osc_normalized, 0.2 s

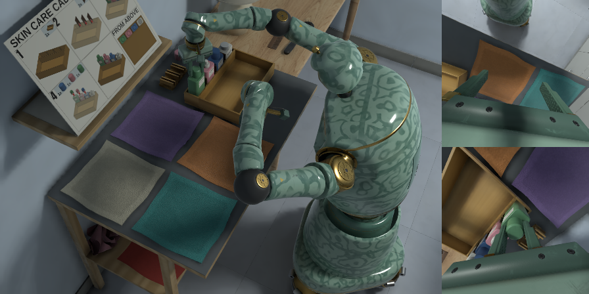R 694 -110 148, 1 0 -100, 71 70 1, 33. L 405 163 187, 0 0 -100, 0 100 0, 110. Base. Camera 196 1164 1481, 18 -58 -79, -95 -31 1

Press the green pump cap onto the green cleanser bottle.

[-0.001, 0.000, -0.021, 0.000, 0.000, 0.000, 1.00, 0.000, 0.000, 0.000, 0.000, 0.000, 0.000, -1.00, 0.000, 0.000, 0.000]
